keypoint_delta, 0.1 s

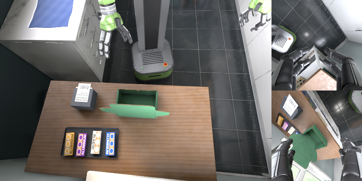R -135 571 427, 4 91 -40, 64 29 71, 126, tips 18 -74 147, 18 74 147, -18 74 147, -18 -74 147. L 533 651 583, 9 99 -11, 64 -14 -75, 38, tips 18 27 147, 18 -27 147, -18 -27 147, -18 27 147. Base. Camera 1717, -8 94 35, 100 8 0

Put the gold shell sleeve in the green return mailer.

R502499502500500499500500499 L502500501502500497497501504t500500499i500500500m500500500r500500500 B509488499
